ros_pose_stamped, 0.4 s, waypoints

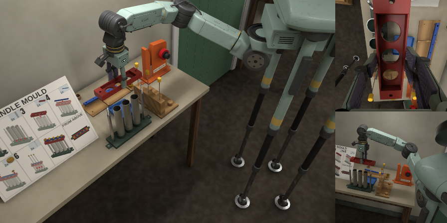R 780 199 271, 5 -3 -100, 78 -63 6, 50. Base. Camera 525 1042 1003, 5 -69 -73, -100 -8 1
pose: {position: {x: 0.7796, y: 0.1992, z: 0.2714}, orientation: {x: 0.902, y: 0.432, z: 0.015, w: 0.023}}
gripper: {position: 0.0498}
base: {forward: 0.0000, left: 0.0000, turn_left: 0.000}

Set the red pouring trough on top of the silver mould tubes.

pose: {position: {x: 0.7554, y: 0.2303, z: 0.2551}, orientation: {x: 0.901, y: 0.432, z: 0.012, w: 0.024}}
gripper: {position: 0.0409}
